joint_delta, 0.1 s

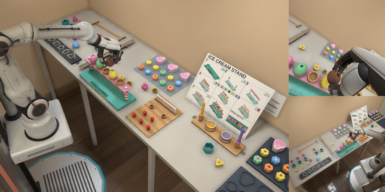R joints -22 -13 127 -23 35 11, 513 180 240, 1 -1 -100, 98 20 1, 42, tips 21 31 177, 34 96 178, 9 94 178, -14 60 80, -31 59 72. Torso joints 482. Base. Camera 152 -1036 1204, 30 64 -70, 90 -43 0

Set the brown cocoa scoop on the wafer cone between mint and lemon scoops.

R447529508476463567486t501513498i499493498m500494498r500500500l501500500
